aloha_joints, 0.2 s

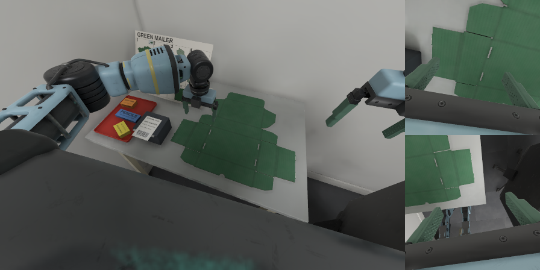R joints 105 51 -63 109 94 -113 58, 453 -272 300, 0 0 -100, 0 -100 0, 110. L joints 100 27 -87 82 82 -87 50, 552 146 115, -1 0 -100, -8 -100 0, 110. Torso joints 457. Base. Head 16 55. Camera 152 20 562, 55 16 -82, 28 -96 0
[1.751, 0.477, -1.520, 1.429, 1.426, -1.524, 0.870, 1.00, 1.827, 0.894, -1.093, 1.899, 1.642, -1.968, 1.005, 1.00, 0.457, 0.000, 0.000, 0.000, 0.280, 0.959]

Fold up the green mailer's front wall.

[1.755, 0.479, -1.518, 1.432, 1.427, -1.526, 0.870, 1.00, 1.842, 0.869, -1.132, 1.911, 1.637, -1.932, 0.980, 1.00, 0.456, 0.000, 0.000, 0.000, 0.279, 0.959]
